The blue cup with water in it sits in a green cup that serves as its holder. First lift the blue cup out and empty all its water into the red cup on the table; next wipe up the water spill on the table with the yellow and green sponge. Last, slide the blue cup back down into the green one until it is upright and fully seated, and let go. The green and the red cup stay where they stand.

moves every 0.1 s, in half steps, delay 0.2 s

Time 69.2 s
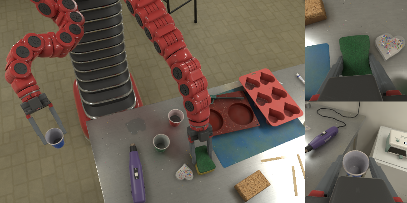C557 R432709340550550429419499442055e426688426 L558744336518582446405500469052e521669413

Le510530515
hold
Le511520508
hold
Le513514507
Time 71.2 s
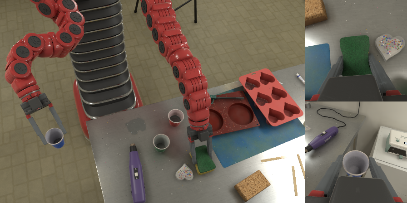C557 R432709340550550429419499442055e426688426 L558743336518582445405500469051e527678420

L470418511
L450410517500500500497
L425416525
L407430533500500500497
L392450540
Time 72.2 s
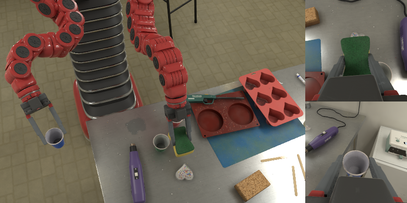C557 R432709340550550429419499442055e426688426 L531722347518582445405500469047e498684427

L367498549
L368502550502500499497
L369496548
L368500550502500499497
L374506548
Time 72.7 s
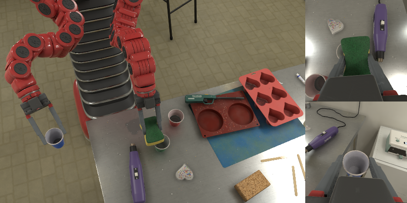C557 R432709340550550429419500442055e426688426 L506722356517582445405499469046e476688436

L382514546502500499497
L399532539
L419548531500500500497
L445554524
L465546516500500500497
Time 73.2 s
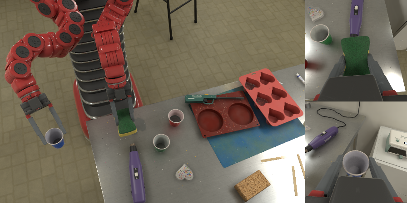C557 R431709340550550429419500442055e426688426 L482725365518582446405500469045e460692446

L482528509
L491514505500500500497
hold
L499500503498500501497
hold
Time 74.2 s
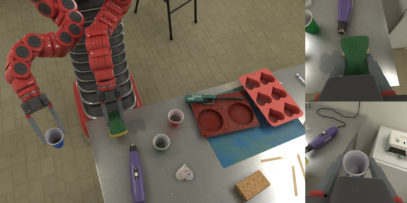C557 R431709340550550429419499442055e426688426 L476733367518582446405500469044e458695450

L503496501
hold
hold
L501498502
hold
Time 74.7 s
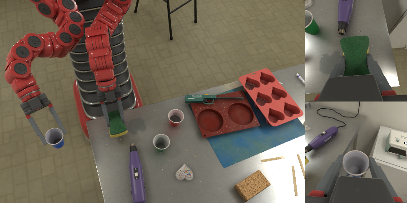C557 R431709340550550429419500442055e426688426 L477732367518582446405500469044e458695450

L501504502
L500514500
L500530500
L500546500
L503554501
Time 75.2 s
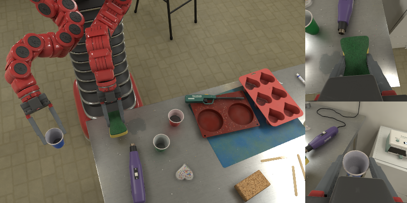C557 R431709340550550429419500442055e426688426 L477734367518582446405500469044e458696450

L506552503
L518542509
L532526515
L551514521
L565508525
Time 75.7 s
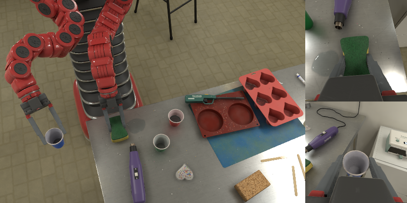C557 R431709340550550429419500442055e426688426 L478743367518582446405500469044e460700452

L572504526
L576502526
L577502527
L577502527
L577502527
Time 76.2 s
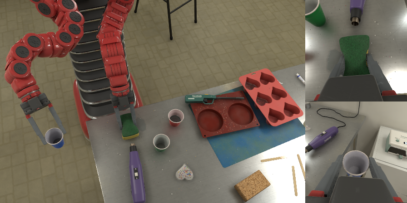C557 R431709340550550429419500442055e426688426 L490744371518582445405499469044e468702455

L576502526
L566502522
hold
L512502505
L478502496e479494495
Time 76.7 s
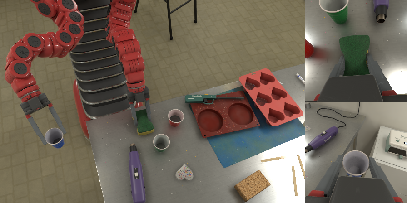C557 R431709340550550429419500442055e426688426 L504745375517582445405499469044e476704457

L451500487
L432500481
L424500479
L421500478
L421500478
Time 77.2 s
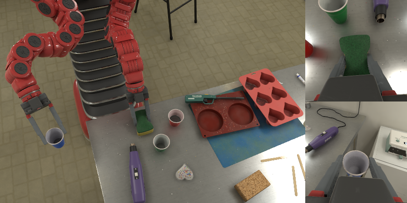C557 R432709340550550429419499442055e426688426 L499745374519582446405500468044e470703456

L424500479
L435500484
L457500491
L489502501
L522502511
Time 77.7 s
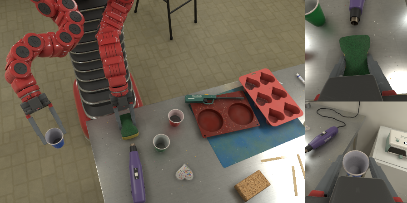C557 R431709340550550429419499442055e426688426 L485745369519582446405500468044e463701454

L549502520
L567500524
L575500527
L577502527
L577502527
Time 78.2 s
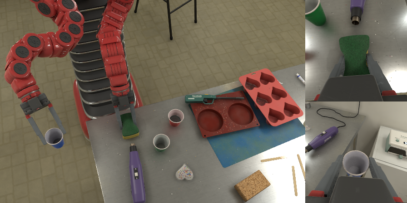C557 R431709340550550429419500442055e426688426 L490744371518582445405500469044e468702455

L577500527
L571494524
L559480519
L543460514
L525434509
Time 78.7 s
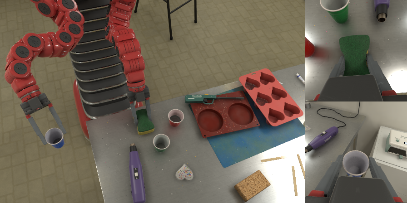C557 R431709340550550429419500442055e426688426 L505744376518582445405500469044e476704457

L512412505
L508396498
L517400485
L537422463
L563448438
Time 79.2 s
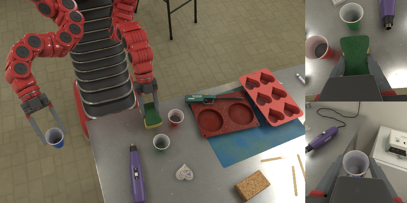C557 R432709340550550429419500442055e426688426 L510730377518582445405500469044e479697452

L581470422
L585486420
L575490432498500501497
L553494454
L529492474497500499500
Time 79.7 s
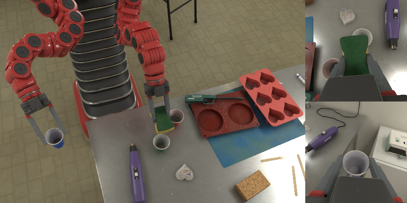C557 R432709340550550429419499442055e426688426 L522723364518583447405500468044e491690437

hold
hold
hold
hold
hold
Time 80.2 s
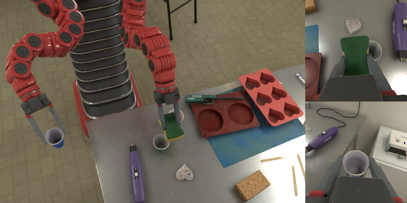C557 R432709340550550429419499442055e426688426 L528722359518582446405500468043e495688435

hold
hold
hold
L498500501
hold
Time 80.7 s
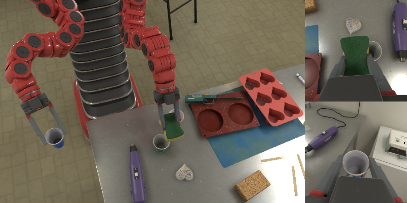C557 R432709340550550429419499442055e426688426 L528722359518582446405500468043e494689435

hold
L499498503
hold
hold
L510498493
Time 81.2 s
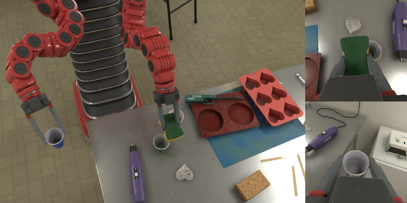C557 R432709340550550429419499442055e426688426 L527722359518582446405500468043e494689435

L521498480
L542498460
L563496443
L579494427
L587502425
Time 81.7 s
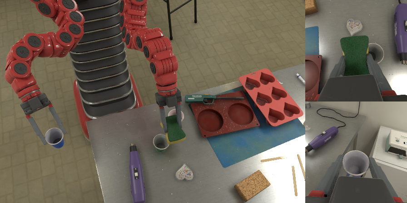C557 R431709340550550429419499442055e426688426 L531723355518582446405500468043e500686431

L589512429
L589528440
L582544455
L576558469
L559568483
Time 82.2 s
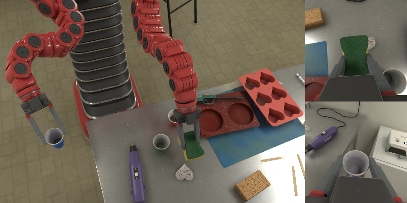C557 R432709340550550429419499442055e426688426 L548726340518583447405501468043e517678421

L545568490
L524562499
L512550501
L504536503
L501522502
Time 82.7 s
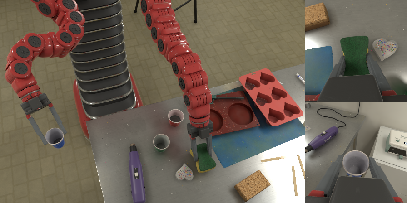C557 R432709340550550429419499442055e426688426 L558740336518582446405500468043e526676419

L499512503
L499504503
hold
hold
hold
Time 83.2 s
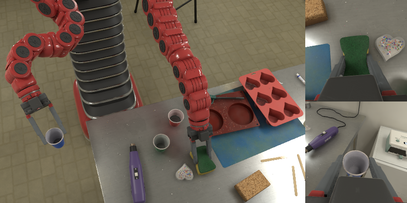C557 R432709340550550429419499442055e426688426 L558744336518582446405500468044e527677419

L499498503500500500533
hold
hold
hold
hold
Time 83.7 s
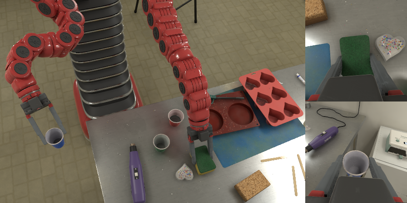C557 R432709340550550429419499442055e426688426 L558744336518582446405500468070e527677419

hold
R502498504
R515498503500498500500 L499494503
R534498505500494500500 L499490503
R567498508500488500500 L498482505
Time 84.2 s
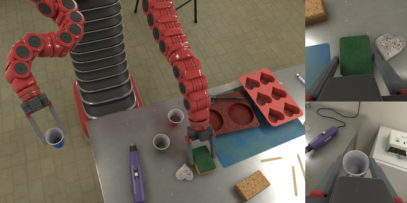C557 R432709340550550429419499442055e426688426 L558744336518582446405500468077e527677419

R596500511500484500500 L497476506
R620500514500480500500 L497468511
R634500516499478498500 L498460510
R642500517499478498500 L502452517
R644500517499476498500 L506448520
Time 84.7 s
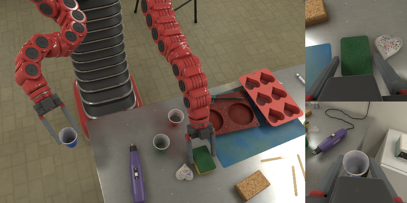C557 R448709341556550434424500435055e433688428 L558740337518582446405500468077e525679421

R643498518500476500500e541502501 L509446527
R643498518500476500500 L516444530
R643500518500476500500 L521442536
R643500518499478498500 L528438537
R643500520499478498500 L531440542
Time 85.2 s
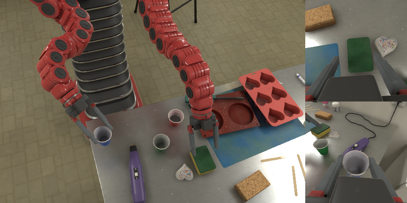C557 R477710344566550445436500423055e442688429 L560730342518582445405500468077e525679425

R641498519499478498500 L532440544
R636502519499478498500 L532442544
R624506517499482498500 L529446543
R608512516499486498500 L526452536
R590516512 L521458532
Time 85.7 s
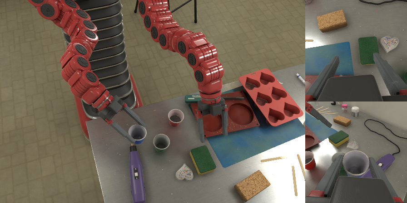C557 R505711347574550456449500414055e448686425 L566719350518582445405500468077e528677429

R565518512 L516470523
R541514506 L511478517
R523508506 L506484511
hold
hold
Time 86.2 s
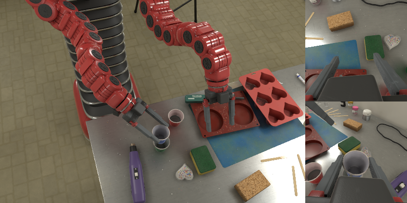C557 R521715349577550460453501412055e451686423 L570712356518582445405500468077e531675430

hold
hold
L498498501
hold
R496496500
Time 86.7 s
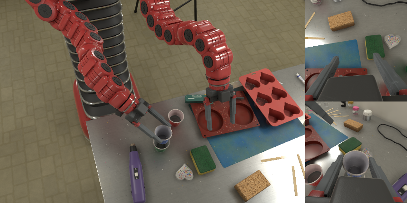C557 R522715349577550459453500412055e452686423 L570712356518582446405500468077e531675430

hold
hold
hold
hold
R498502501
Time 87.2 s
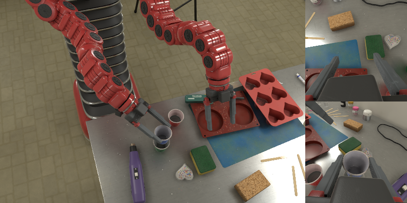C557 R522715349577550459453500412055e451686423 L570712356518582446405500468077e531675430

R498510501
R498524501500498500500
R496536502
R497546504
R497550504
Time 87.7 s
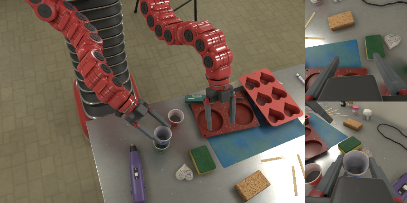C557 R522717348577550459453500412055e450688423 L570712356518582446405500468077e531675430

R496544502498500501500
R496536500
R497530504
R497524504
R499516503
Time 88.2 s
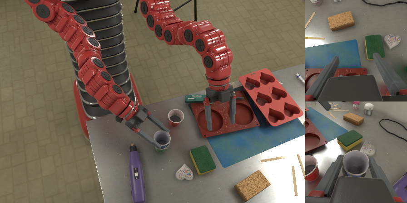C557 R521726348577550460454500411055e448692422 L570712356518582446405500468077e531675430

R498510501
hold
hold
hold
R498500501501500502524
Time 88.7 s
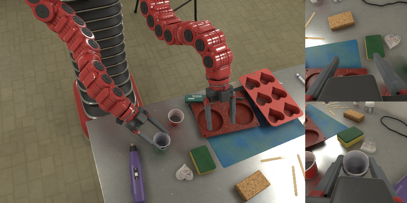C557 R521729349577550460454500411055e448693422 L570712356518582446405500468077e531675430

hold
R498500501
R498500501500500500500
hold
hold
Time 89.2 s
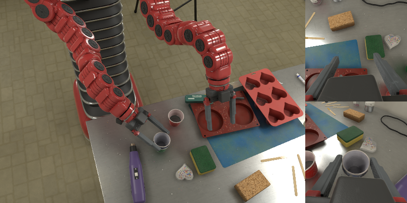C557 R521730349576550460454500411076e448693422 L570712356518582446405500468077e531675430

R493494504
R488490506
R475480513
R464470521
R450456530e508486541
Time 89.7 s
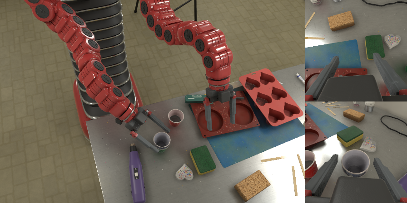C557 R520729349577550460453500411079e448693423 L570712356518582446405500468077e531675430

R439440534
R434424534
R433420535
R441424533e497482520
R455436526e493490508
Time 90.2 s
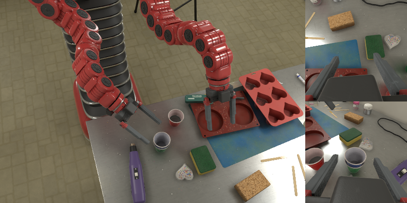C557 R510719354576550459453499412079e450689432 L570712356518582446405500468077e531675430

R471456517e494494501
R486474512
hold
hold
R499498503
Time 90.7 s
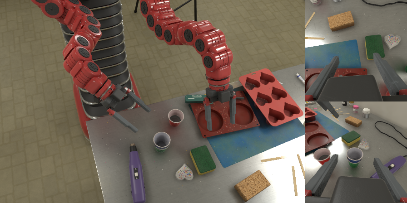C557 R502709358576550459453500412079e449687434 L570712356518582446405500468077e531675430

hold
hold
hold
hold
hold
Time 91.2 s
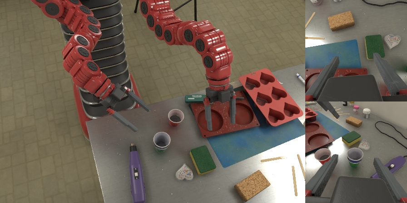C557 R502709359577550460453500411079e449687434 L570712356518582446405500468077e531675430

hold
hold
hold
hold
hold
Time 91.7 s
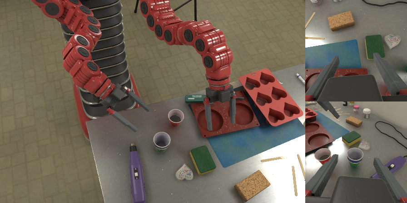C557 R502709359577550460454500411079e449687434 L570712356518582446405500468077e531675430

hold
hold
hold
hold
hold
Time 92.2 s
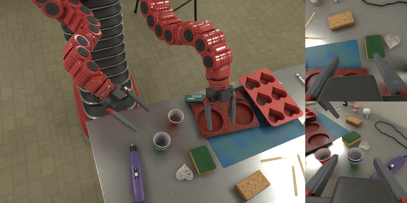C557 R502709359577550460454500411079e449687434 L570712356518582446405500468077e531675430

hold
hold
hold
hold
hold
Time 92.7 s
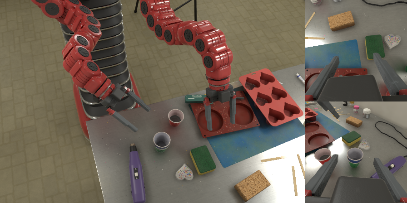C557 R502709359577550460454500411079e449687434 L570712356518582446405500468077e531675430

done
